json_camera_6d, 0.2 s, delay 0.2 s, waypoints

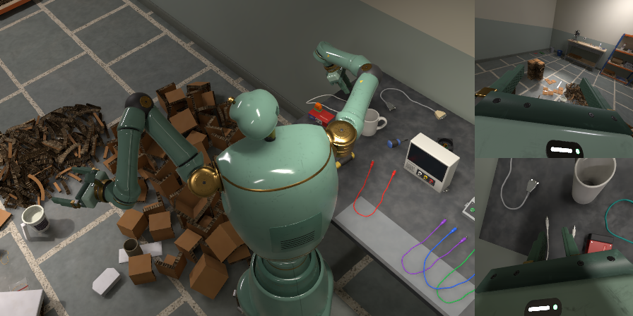R 483 -307 2118, 58 64 50, -38 76 -53, 31. L -524 82 1487, -94 -11 32, 29 -74 61, 110. Base. Camera 2421, -11 -63 -77
{"right": {"position": [0.483, -0.307, 2.118], "rotation": [0.719, -0.116, -0.686, -0.379, 0.761, -0.526], "gripper": 0.031}, "left": {"position": [-0.524, 0.082, 1.487], "rotation": [-0.167, -0.665, -0.728, 0.290, -0.739, 0.608], "gripper": 0.110}, "base": [0.000, 0.000, 0.000]}

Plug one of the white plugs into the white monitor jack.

{"right": {"position": [0.542, -0.272, 2.169], "rotation": [0.671, 0.006, -0.742, -0.542, 0.686, -0.485], "gripper": 0.031}, "left": {"position": [-0.524, 0.082, 1.487], "rotation": [-0.167, -0.664, -0.728, 0.290, -0.739, 0.608], "gripper": 0.110}, "base": [0.000, 0.000, 0.001]}
